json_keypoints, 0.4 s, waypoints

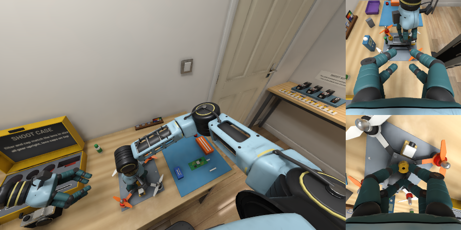R 382 34 876, 7 4 -100, -39 92 0, 15, tips 19 -15 129, 19 16 130, -19 5 130, -19 -4 130. L 393 193 991, -1 -79 -62, -100 2 0, 26, tips 19 21 131, 19 -21 131, -19 -21 131, -19 21 131. Base. Camera 129 -35 1461, 67 -32 -67, -42 -91 0
{"right": {"points": [373.7, 29.3, 995.5, 389.3, 17.3, 875.8, 375.5, 49.8, 876.0], "thumb": [19.1, -15.1, 129.2], "index": [18.6, 16.4, 130.1], "middle": [-18.6, 4.7, 129.7], "ring": [-18.6, -3.8, 129.6]}, "left": {"points": [394.9, 287.2, 1065.1, 370.4, 193.1, 991.2, 415.9, 192.1, 991.4], "thumb": [18.6, 20.8, 131.2], "index": [18.6, -20.9, 131.1], "middle": [-18.6, -21.1, 131.1], "ring": [-18.6, 20.8, 131.0]}, "base": [0.0, 0.0, 0.000]}

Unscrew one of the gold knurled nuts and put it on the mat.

{"right": {"points": [372.7, 32.4, 995.9, 386.0, 31.1, 876.2, 372.7, 46.8, 876.4], "thumb": [18.1, 22.8, 100.2], "index": [18.6, -34.3, 75.6], "middle": [-18.6, -41.8, 69.3], "ring": [-18.6, 41.6, 70.0]}, "left": {"points": [394.9, 287.4, 1065.1, 370.5, 193.4, 991.1, 415.9, 192.4, 991.3], "thumb": [18.6, 21.0, 131.3], "index": [18.6, -20.6, 131.4], "middle": [-18.6, -20.8, 131.5], "ring": [-18.6, 21.4, 131.2]}, "base": [-0.1, 0.2, 0.000]}
